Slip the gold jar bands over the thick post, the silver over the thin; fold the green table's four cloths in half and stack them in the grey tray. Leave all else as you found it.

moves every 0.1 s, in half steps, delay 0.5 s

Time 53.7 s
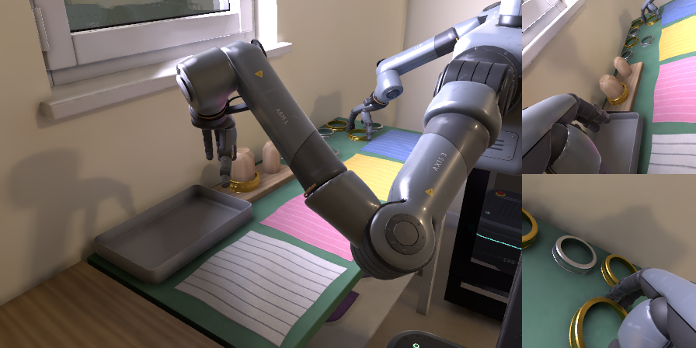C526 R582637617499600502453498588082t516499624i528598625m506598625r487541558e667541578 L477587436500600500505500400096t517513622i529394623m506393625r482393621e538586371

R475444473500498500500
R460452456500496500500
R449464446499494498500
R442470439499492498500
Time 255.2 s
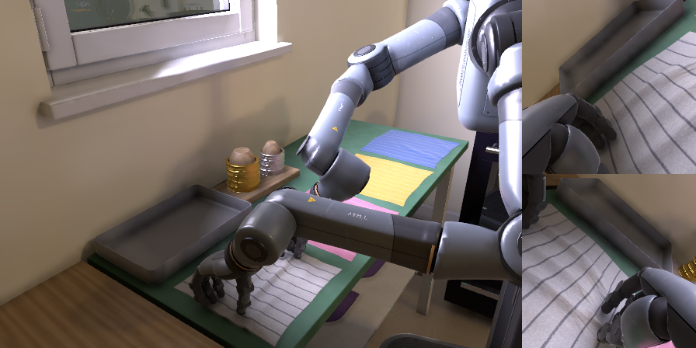C526 R511637438504600497418505556005t518544624i526578626m506554625r487548621e559556503 L478639403500600499577500436043t517483624i526423625m506424624r485424621e580585362

Ri499491498
hold
Ri499489498
Ri499484495
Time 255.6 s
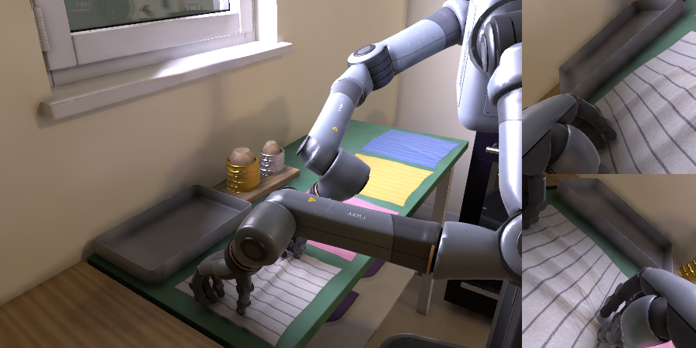C526 R511637438504600497418505556001t518545624i526572626m506554625r487548621e559556503 L478639403500600500577500436042t517483624i526424625m506424624r485424621e580585362

Ri499484495
Ri499484494
Ri499485493
Ri499485492
Ri499485493
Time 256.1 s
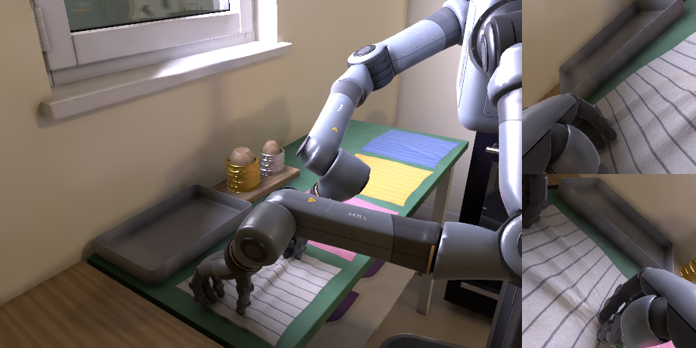C526 R511637437505600496417506556000t518544624i525566625m506554625r487548621e559556503 L478639403500600500577500436042t517483624i526424625m506424624r485424621e580585362

Ri499487493
Ri499489493
hold
hold
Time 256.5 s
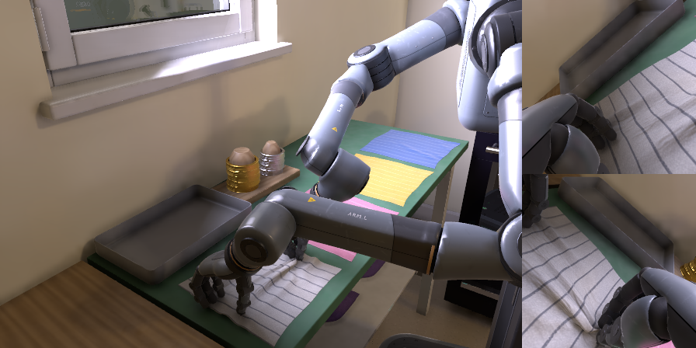C526 R511637437505600496417506556000t517541625i524553621m506554625r487548621e559556503 L478639403500600500577500436042t517483624i526424625m506423624r485424621e580585362

Ri499492494
R500502500
R500498500i499491493
R500494500 Li500503499
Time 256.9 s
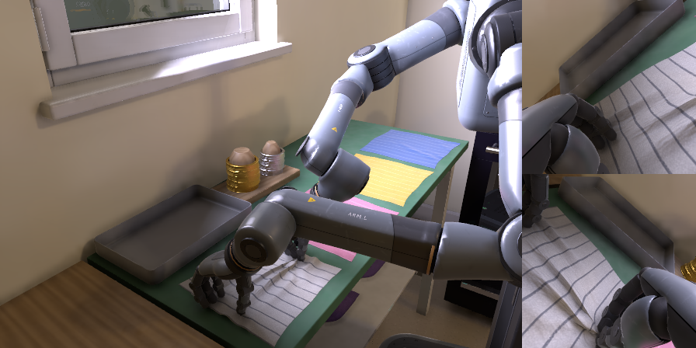C526 R512638437505600496417507556000t516539625i524546617m506553625r487548621e559556503 L478639403500600500577500436042t517483624i526424625m506423624r485424621e580585362

R500492500
R497492499i499491493
R497490499 Li500500501
R498490501 Lt499500500i500498501
R498492501i499491493
R499492498 Li500497500m500497502
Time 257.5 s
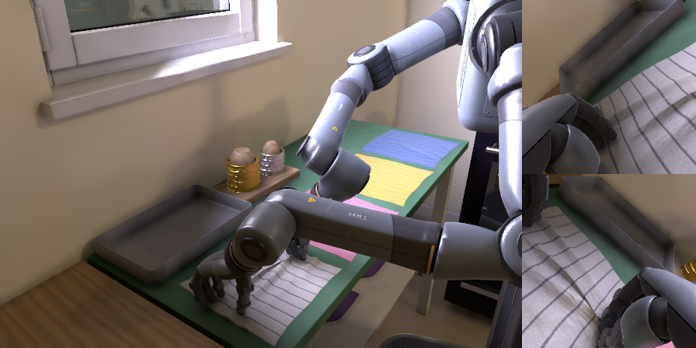C526 R512637437506600496417507556000t515538625i524546616m506553625r487548621e559556504 L478639403500600500577500436042t517483624i526424625m506423624r485424621e580585361

R499494498
Lt500501500
Ri499491492 Li500497500m500498501
L497502499500500500500
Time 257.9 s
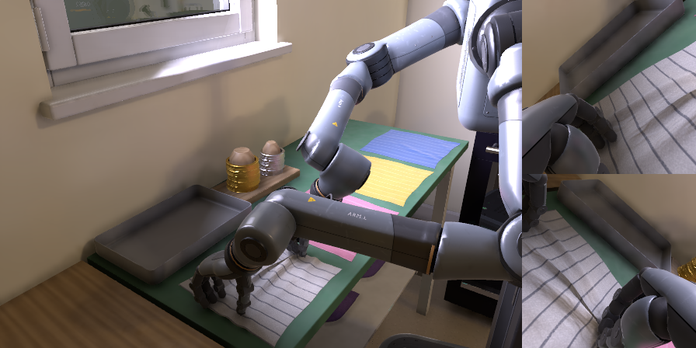C526 R512635437506600496417507556000t514538625i524546616m506552625r487548621e559555504 L478639402500600499577500436041t517482624i526426625m506423624r485424621e580584361

hold
Ri499490492 L500502500i500501500
hold
Ri499490492 L500502500
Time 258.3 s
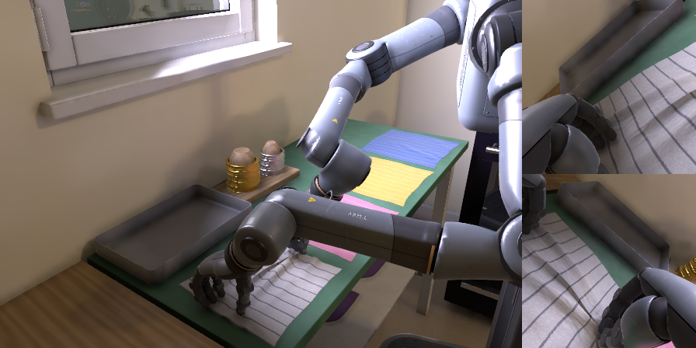C526 R512633437506600496417507556000t514537625i524545615m506552625r487548621e558554505 L478639403500600499577500436042t516483624i526424625m506423625r485424621e580585361

R500498500
R500490500 L500494500
R500484500i499490492 L500488500
R500480500 L500484500m500500499
R500482500 L500484500m500502499
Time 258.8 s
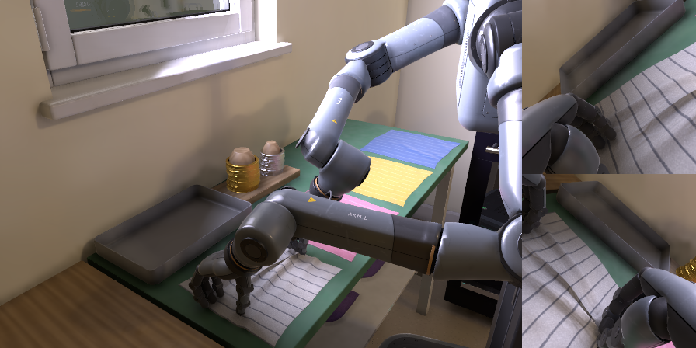C526 R512633437506600496417507556000t514537625i524545614m506552625r487548621e558554505 L478638402499600499577500436043t516483624i526423625m506423625r485424621e580584361

R500490500
hold
hold
R497490502502500503500t503499498i500503506m500505500r499508500 L496500505t500503500i500497500m500497500r500496500
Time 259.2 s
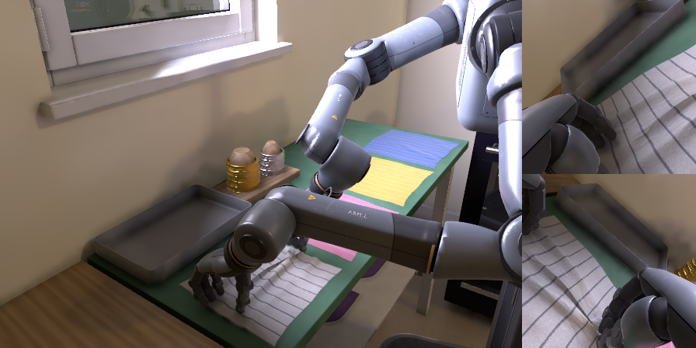C526 R512631437506600496417507556000t514537625i524545614m506552625r487548621e558553505 L478637402500600499577500436044t516483624i526423625m506421626r485424621e580584361

R495480503504500507500t503493498i501518511m500511500r499514501 L492500507502500499500t500509500i501491500m500491500r499490500
R493476504505500509500t502488498i502524510m500514500r498518501 L491500508t500510500i501490500m500490500r499490500
R492480502504500507500t501483499i502525505m500514500r498518500 L491500508
R497488502t500482500i502520501m500516500r498518500
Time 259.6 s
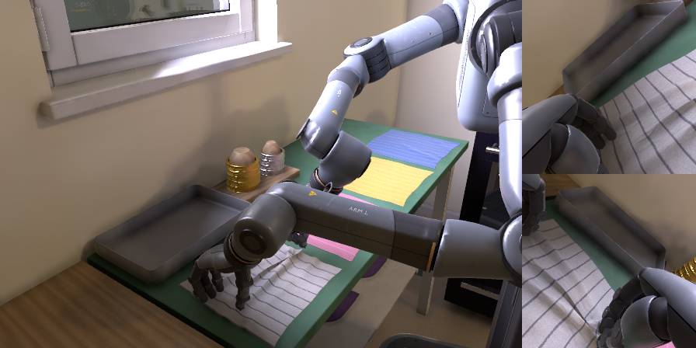C526 R512629437506600496417507556000t514537625i524545614m506552625r487548621e557552506 L478635402500600499577500436043t516483624i526423625m506423625r485424621e580584361

R500496500t500481500i502518500m500517500r498519500
Rt500486500i501514500m500516500r499514500
Rt500491500i501508500r499510500
hold
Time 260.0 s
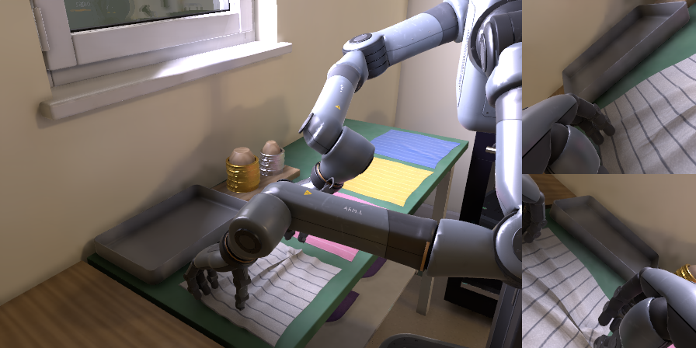C526 R510625438501600499417501556018t517529624i525564624m506564624r486563621e556550506 L476635404500600500577500436060t516491624i527415625m506415625r484414621e578584361

Rm500502500
hold
hold
Li499507500m500507500
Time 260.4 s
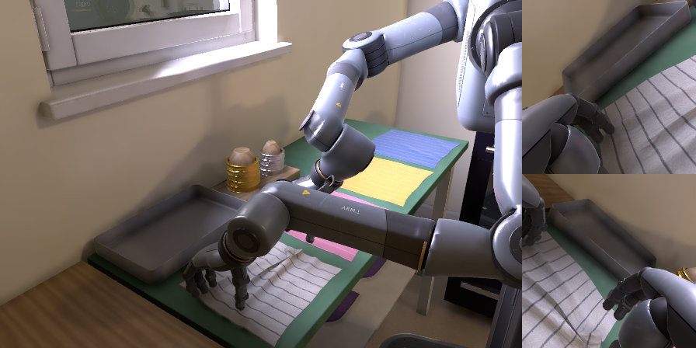C526 R510624438500600499417500556059t517509624i527585625m506584624r484584621e556549506 L476635404500600500577500436063t516493624i527413625m506413625r484413621e578584362

Li499511501m500511501
Li499511501m500511501
Li499511500m500511500
Li499512499m500512499
Li499510499m500510499
hold
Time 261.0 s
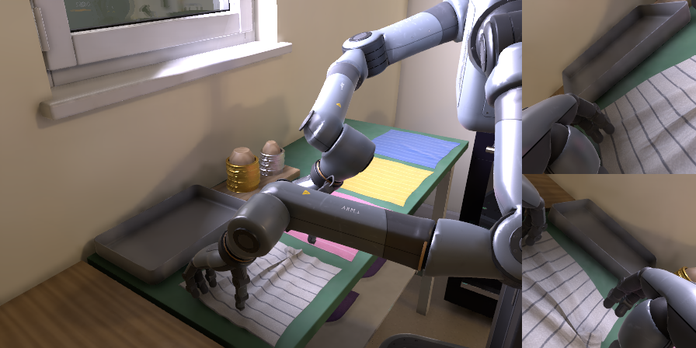C526 R510624438500600499417500556064t517506624i527587625m506587624r484587621e556549505 L476635404500600500577500436062t516493624i527414625m506414625r484413621e578584362

Lm500503500
Li500501500
hold
hold
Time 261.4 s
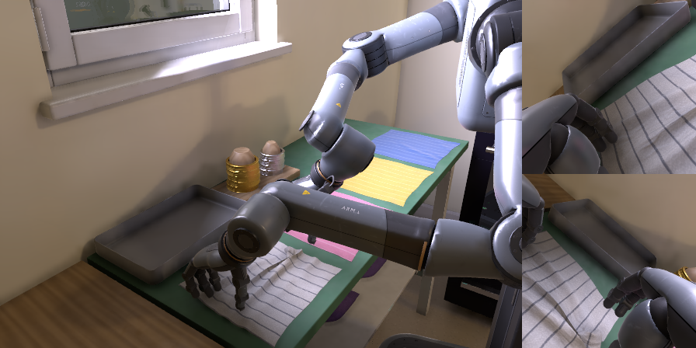C526 R510624438500600499417501556064t517506624i527587625m506587624r484587621e556549505 L476635404500600500577500436047t516494624i526429625m506429625r484413621e578584362

L501502502
L501512502
L503522501501500502500
L500522500
L500520500
L502516499
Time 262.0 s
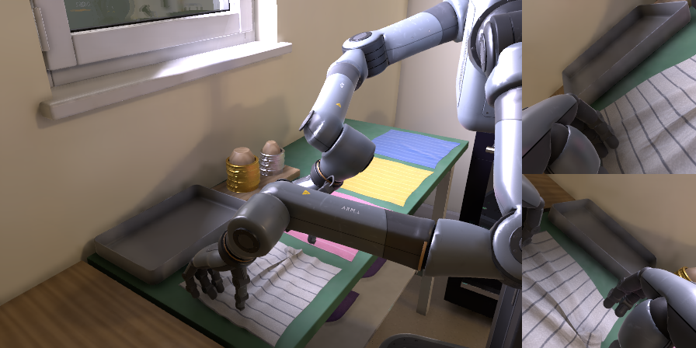C526 R510624438500600499417500556064t517506624i527587625m506587624r484587621e556549505 L476635404500600500577500436041t516493624i525436624m506436625r484413621e578584362

L502514499
L502512499
hold
hold
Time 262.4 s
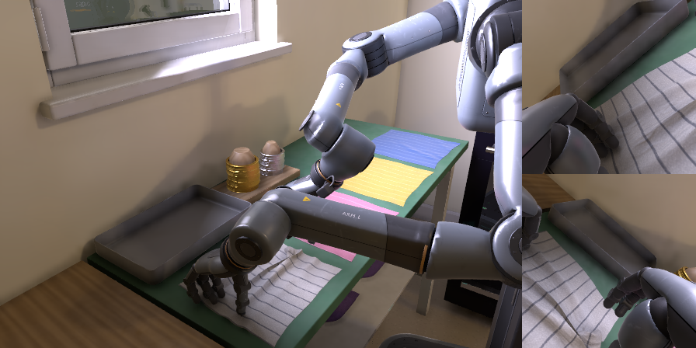C526 R510624438500600499417500556064t517506624i527587625m506587624r484587621e556549505 L476639404499600501577501436041t516494624i525436624m506437624r484413621e578585362

L502510499
hold
hold
hold
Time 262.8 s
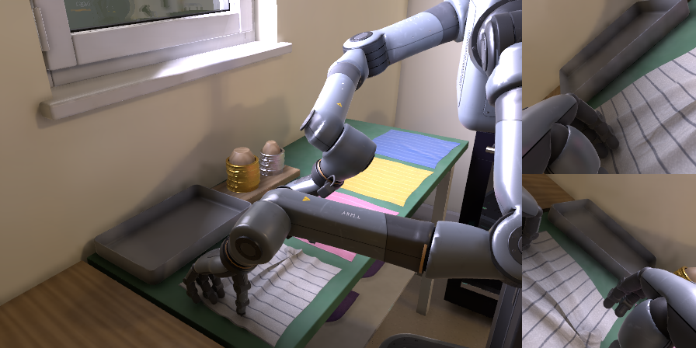C526 R510624438500600499417500556064t517506624i527587625m506587624r484587621e556549505 L476639404499600500577501436041t516495623i525437624m506437624r484413621e578585363

L502510499500500496500
hold
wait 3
L502510499499500498500t503481500
hold
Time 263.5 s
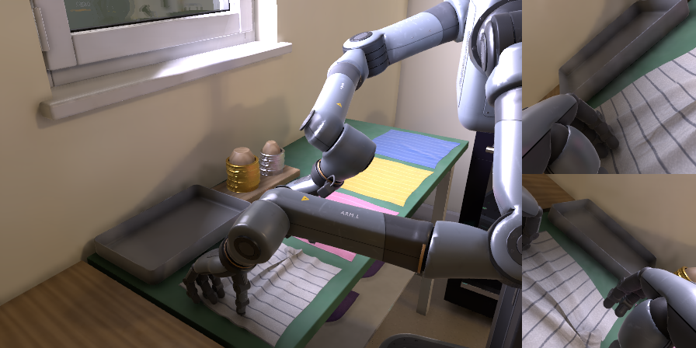C526 R510624438500600499417500556064t517506624i527587625m506587624r484587621e556549505 L476639404500600500577500436041t516494623i525437624m506437624r484413621e578585363

hold
hold
hold
Lt503483498
Lt503482498
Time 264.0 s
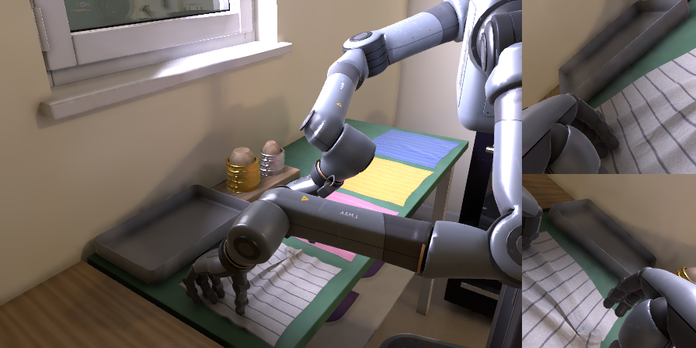C526 R510624438500600499417500556064t517506624i527587625m506587624r484587621e556549505 L476639404500600500577500436037t517490624i525436624m506437624r484413621e578585363

hold
hold
hold
hold
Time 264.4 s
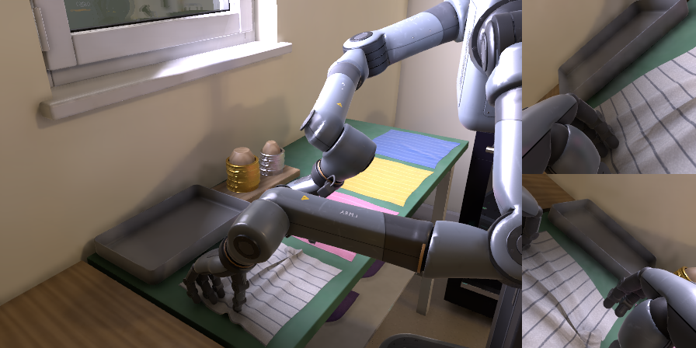C526 R510624438500600499417500556064t517506624i527587625m506587624r484587621e556549505 L476639404500600500577499436030t518483624i525436624m506436624r484413621e577585362

hold
hold
Lt496501501i500503500m500504500r500505500
L502508499
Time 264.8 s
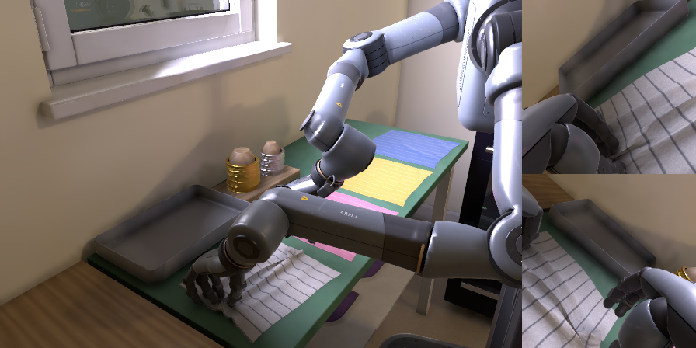C526 R510624438500600499417500556064t517506624i527587625m506587624r484587621e556549505 L476639404500600500577500436013t520467623i525437624m506437624r484413621e577585362

Lt497500501r500505500
L503508498t498498500i500504500m500504500r500505500
Lm500504500r500505500
L501506497t499498500i500504500m500504500r500505500
Lt499497500i500500499m500505500r500505500
Li500499500m500505500r500505500
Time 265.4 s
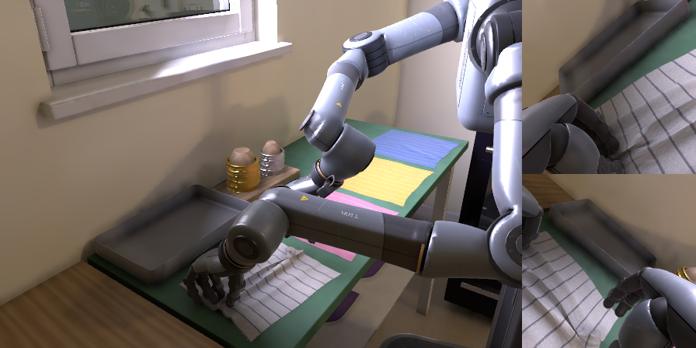C526 R510624438500600499417500556064t517506624i527587625m506587624r484587621e556549506 L476639405500600500577500436011t519467623i525439624m506439624r484417621e577585363

L502508496t500496500m500505500r500505500
Lt500495500m500501500r500505500
L502508496t500495500r500505500
Lt500494499m500500499r500505500
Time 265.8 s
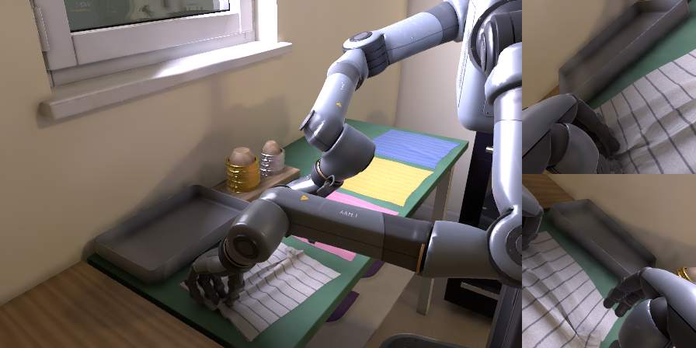C526 R510624438500600499417500556064t517506624i527587625m506587624r484587621e556549506 L476639405500600500577500436007t517466624i525440625m506444624r485423621e577585363

Lt500497499i500501500m500502499r500505500
L501506497t502483494i499510497m500507497r501509500
Lt504470485i499518493m500511495r501513500
Lt505462478i498523490m500513494r501513500
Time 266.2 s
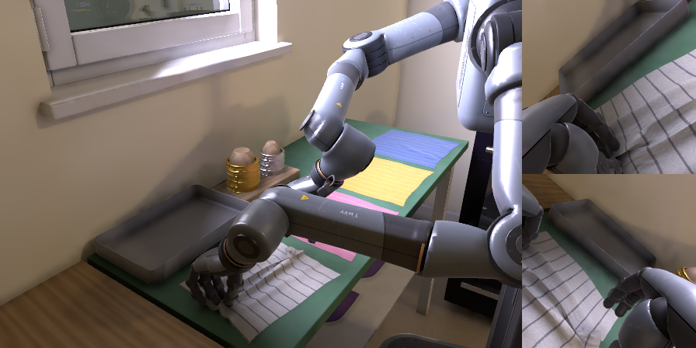C526 R510624438500600499417500556064t517506624i527587625m506587624r484587621e556549506 L476638405500600500576500436005t517464624i525439625m506445625r485429621e577585362

L502506499t505466480r501509500
hold
hold
Lr500501500
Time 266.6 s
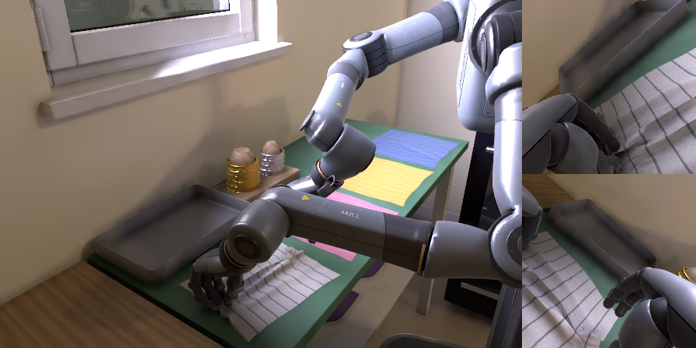C526 R510624438500600499417500556064t517506624i527587625m506587624r484587621e556549505 L476639404500600500577500436000t518458623i525441624m506446625r486437621e578585362

hold
Li498521490
hold
hold
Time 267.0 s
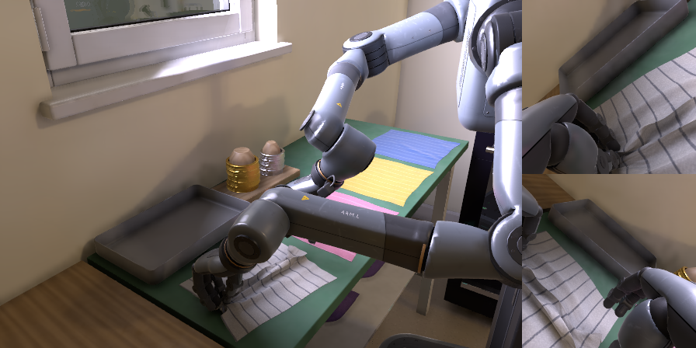C526 R510624438500600499417500556064t517506624i527587625m506587624r484587621e556549505 L476639404500600500577500436000t518456622i524442624m506446625r487449621e578585362

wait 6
L500500500
L500494500
L500488500m500513493r500501500
L500484500
L500484500
L500486500
L500486500
L500484500
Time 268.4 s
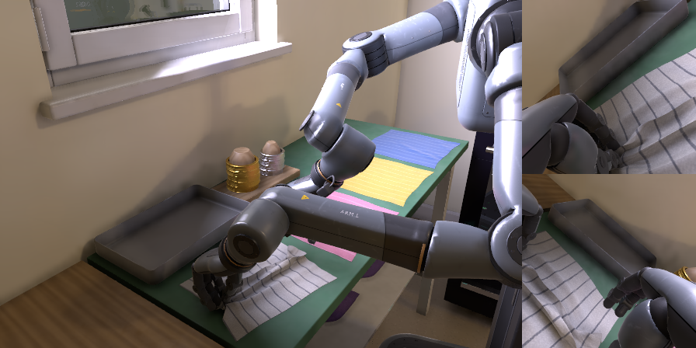C526 R510624438500600499417500556064t517506624i527587625m506587624r484587621e556549505 L476638404501600500577499436000t517455622i524442624m506446625r487449621e578585362

L501484502
L501486502
L500486500
L500486500
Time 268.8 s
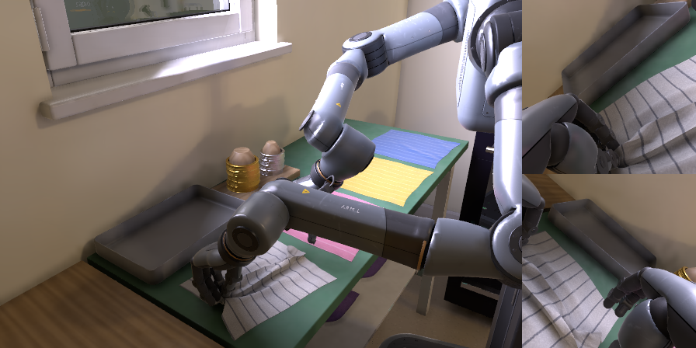C526 R510624438500600499417500556064t517506624i527587625m506587624r484587621e556549506 L476635404501600500577499436000t517455622i524442624m506446625r487450621e577584361

L500486500
L500486500
hold
hold
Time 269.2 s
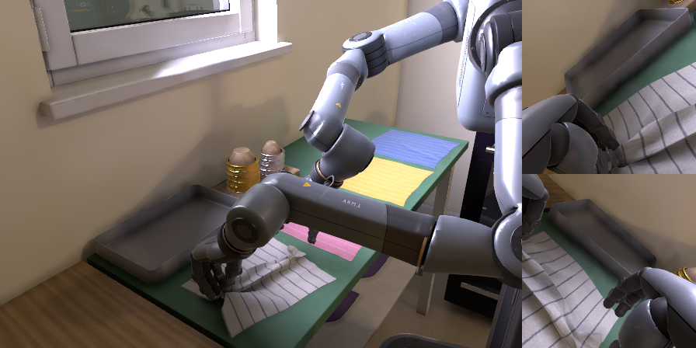C526 R510624438500600499417500556064t517506624i527587625m506587624r484587621e556549506 L476632404501600500577499436000t517455622i524442624m506446625r487450621e577583361

L500500500
hold
hold
hold
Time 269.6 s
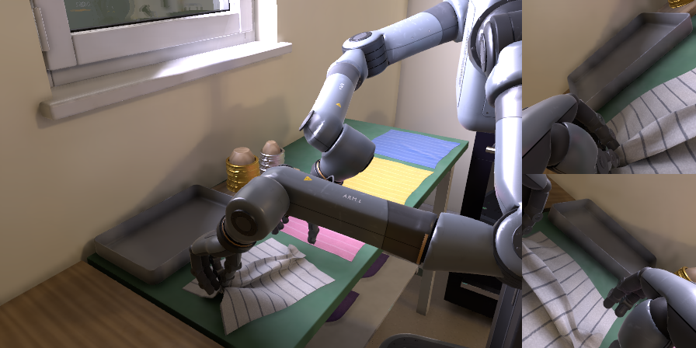C526 R510624438500600499417500556064t517506624i527587625m506587624r484587621e556549506 L476628404501600500577499436000t517455622i524442624m506446625r487450621e577582360

R498504504498500497500
R495508508496502493500
R493510511493504488500
R492512514489504486500
R490516518487504482500
R488520519486504480500
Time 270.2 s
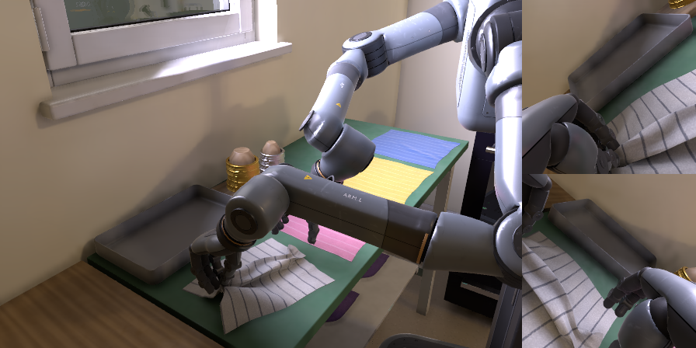C526 R510624438501600499417501556064t517506624i527587625m506587624r484587621e556549505 L476628404501600500577499436000t517455622i524442624m506446625r487450621e577582360

R490524515488504484500e499500510
R492526510494502490500e501502502
R496524505497502495500e504512495
R500524500e504510495
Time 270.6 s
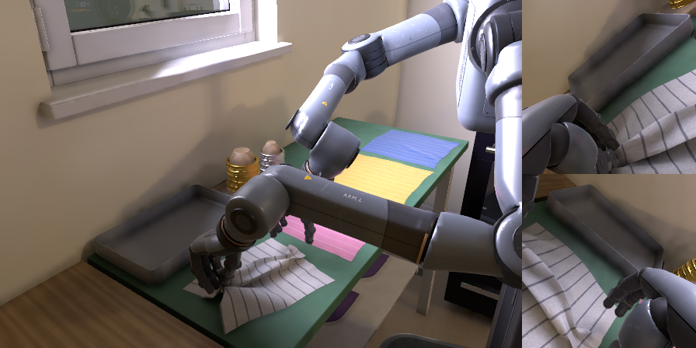C526 R509627440510599493419512558064t517506624i527587625m506587624r484587621e556551508 L476628404501600500577499436000t517455622i524442624m506446625r487450621e577582360

R501514502e502504496
hold
hold
R500500500
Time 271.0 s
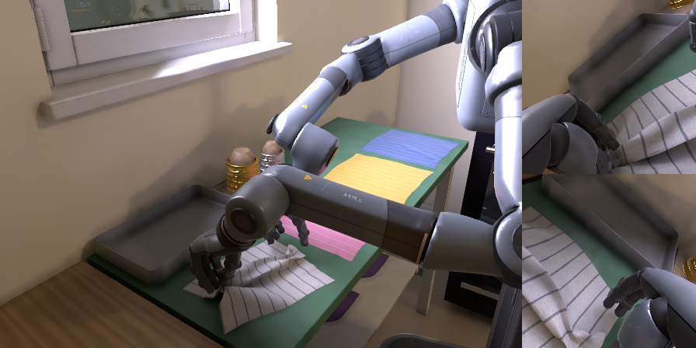C526 R507632443520597485423525558064t517506624i527587625m506587624r484587621e557552511 L476628404501600500577499436000t517455622i524442624m506446625r487450621e577582360

hold
hold
R502504499
R502508499
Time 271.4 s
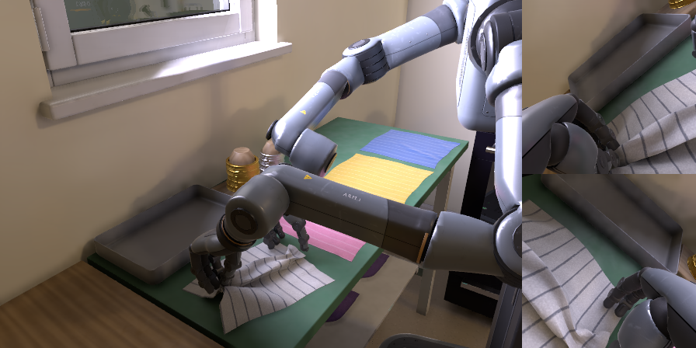C526 R507634443520597485423525559064t517506624i527587625m506587624r484587621e558554510 L476628404501600500577499436000t517455622i524442624m506446625r487450621e577582360

R502508499
R502506499
L500500500
R502506499
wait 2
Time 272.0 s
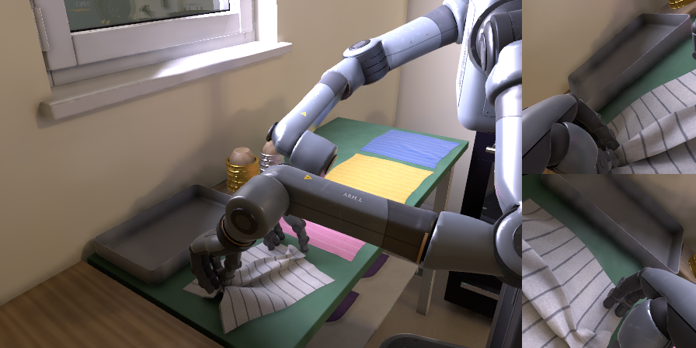C526 R507635443520597485423525559064t517506624i527586625m506587624r484587621e558554510 L476628404501600500577499436000t517455622i524442624m506446625r487450621e577582360

R500506500i500501500
R495506503
R491506505
R490508506i500503500m500502501
R488508507
R486508508i501507500m500504501
R485508509i501509500m500506501
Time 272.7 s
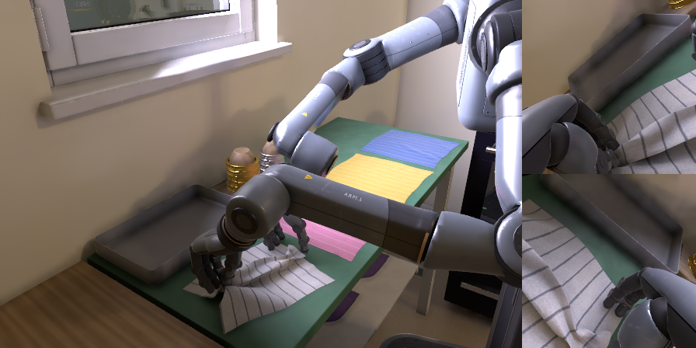C526 R507635443519597485423524559063t517506624i527586625m506586624r484587621e558554509 L476628404501600500577499436000t517455622i524442624m506446625r487450621e577582360

R484508512i501510500
R484510512i501511500m500508501
R482510513i501512500
R483510515i501514500m500509501
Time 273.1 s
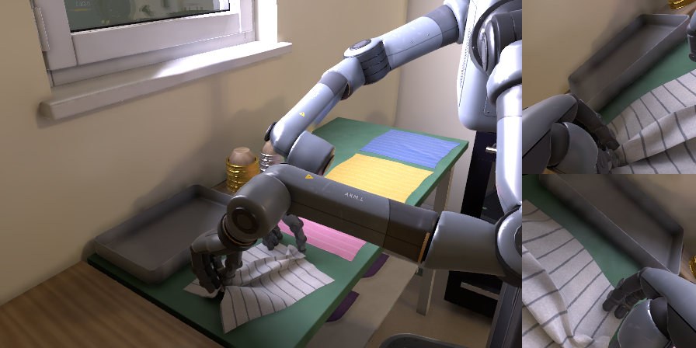C526 R506636443520597485423525559060t517506624i527582625m506584624r484587621e558554509 L476628404501600500577499436000t517455622i524442624m506446625r487450621e577582360

R483510515i501515499m500510501
R481512516i502516499m500510501
R481512516i502516499m500510501
R480512517i502517499m500511501
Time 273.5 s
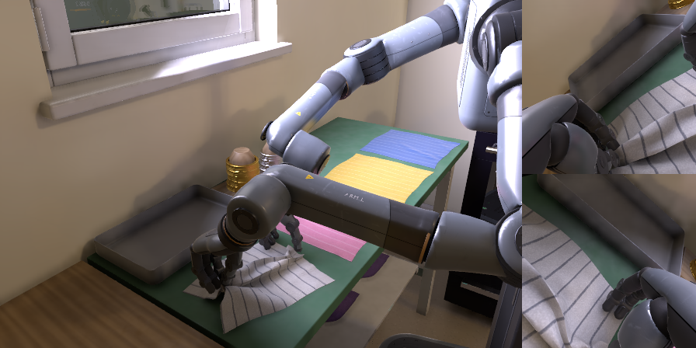C526 R503636444520597485423525558059t517506624i527581625m506583624r484587621e558554509 L476628404501600500577499436000t517455622i524442624m506446625r487450621e577582360

R480512517i502517498
R480512517i502517498m500511500
R481512519i502517498
R484512516
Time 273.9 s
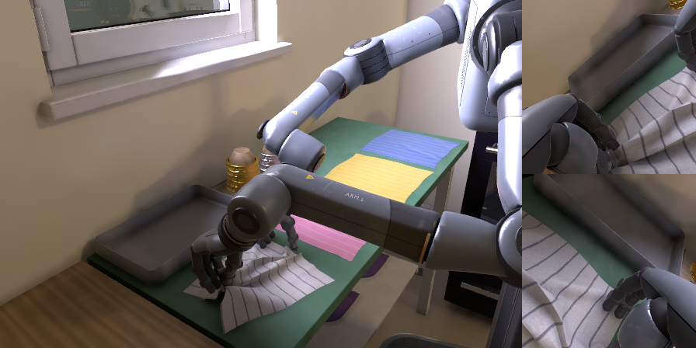C526 R501636445520597485423525558060t517506624i527582625m506584624r484587621e558554509 L476628404501600500577500436000t517455622i524442624m506446625r487450621e577582360

hold
hold
Rm500508501
hold
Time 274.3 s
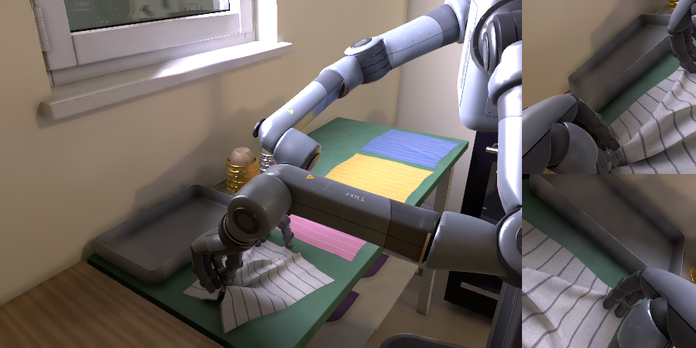C526 R499635447520597485423525558063t517506624i527586625m506586624r484587621e557553509 L477628404501600500577500436000t517455622i524442624m506446625r487450621e577582360

R491512512m500507501
R489510516
R487508517
R487508517m500506501
R489510516i501511498
R490510515i501510498m500505501
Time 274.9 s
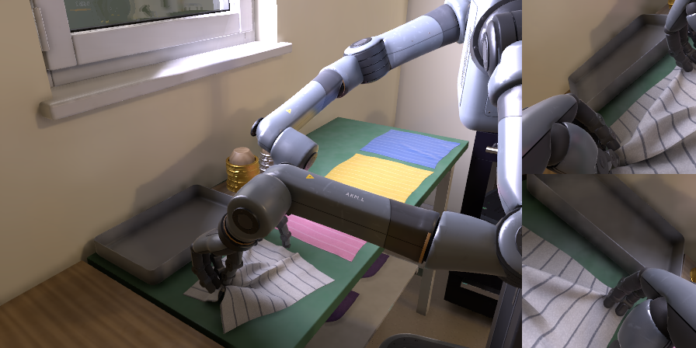C526 R498635448520597485422525558065t517506624i527587625m506588624r484587621e557553509 L476628404501600500577500436000t517455622i524442624m506446625r487450621e577582360

R490508515i501509499m500505501
R489508513i501506499m500505501
R491508512i500505500
Ri500505500
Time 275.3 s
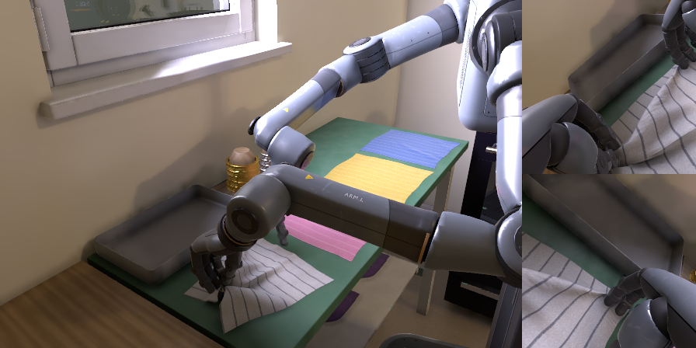C526 R496635449520597485422525558067t517506624i528591625m506589625r484587621e557553509 L476628404501600500577499436000t517455622i524442624m506446625r487450621e577582360

Ri500504500
R496508509i500503499m500505500
Ri500503499
R497504507i500502499
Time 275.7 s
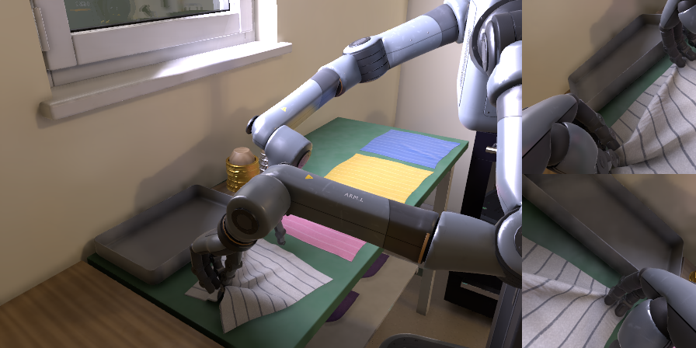C526 R495635450520597485423525558067t517506624i528592624m506588625r484587621e557553510 L476628404501600500577499436000t517455622i524442624m506446625r487450621e577582360

R500496504i500502500m500505500
R502488503i500501500
R503482501i500497501
R502486499i500495501m500497500
R503494498m500496500
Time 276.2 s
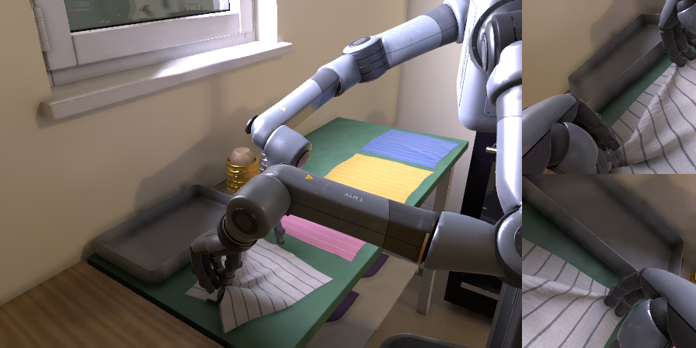C526 R495635450520597485422525558066t517506624i528590624m506587625r484587621e557553510 L476628404501600500577499436000t517455622i524442624m506446625r487450621e577582360

R502498499m500496500
L500500500
hold
R504500495501500502500
